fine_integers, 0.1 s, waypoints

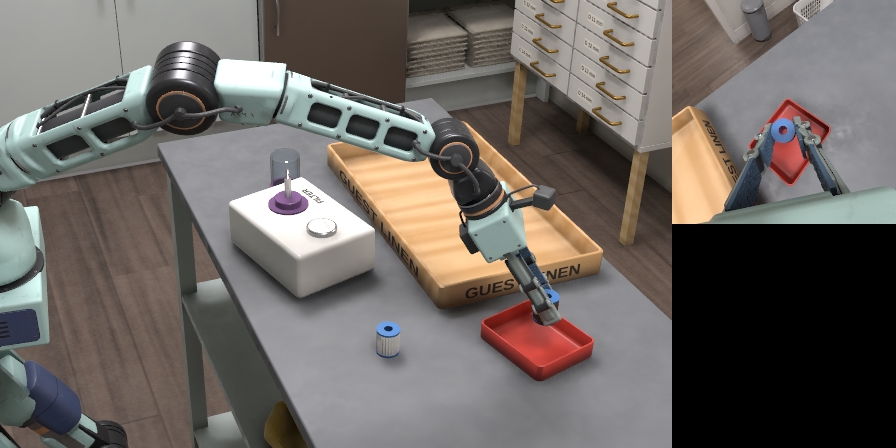R 790 -266 82, 50 -18 -85, -33 -94 0, 33. Base. Camera 191 -1383 974, 21 82 -53, 97 -25 0
79012,-26626,8156,28917,-4855,8238,3265,0,0,0

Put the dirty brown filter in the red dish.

78986,-26607,4801,28916,-4852,8240,3018,15,-16,0
